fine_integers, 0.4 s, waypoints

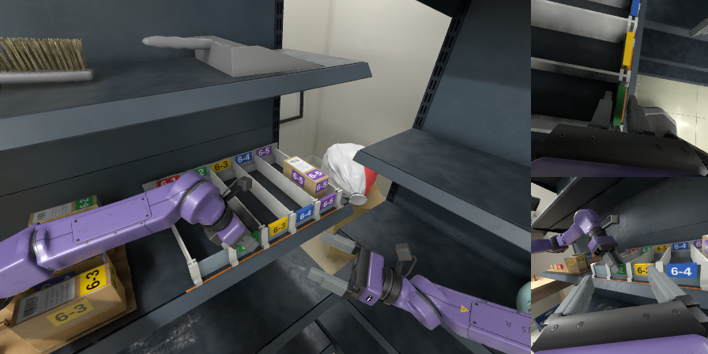R 472 -119 967, 40 90 15, 91 -41 1, 94. L 533 42 943, 28 -42 -87, -83 -56 0, 28. Base. Head 0 34. Camera 139 0 1399, 82 0 -57, 0 -100 0
47250,-11881,96711,-13738,-8949,-16055,9360,53320,4165,94302,24868,-13243,6657,2790,0,0,0,8,6017

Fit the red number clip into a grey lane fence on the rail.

47241,-11866,96714,-13739,-8950,-16055,9400,53267,4154,98228,24869,-13246,6675,2790,-4,-1,4,-1,6015
